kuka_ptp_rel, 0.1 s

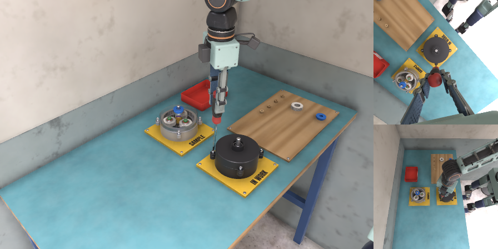R joints -14 28 1 87 -1 65 135, 546 134 1100, 0 0 -100, -87 49 0, 31. Torso joints 417. Base. Camera 83 720 1583, 56 -57 -60, -72 -70 -1

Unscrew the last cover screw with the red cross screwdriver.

PTP_REL {A1 0.28, A2 0.12, A3 0.42, A4 0.28, A5 -0.24, A6 -0.41, A7 -1.89}
GRIP(0.2)
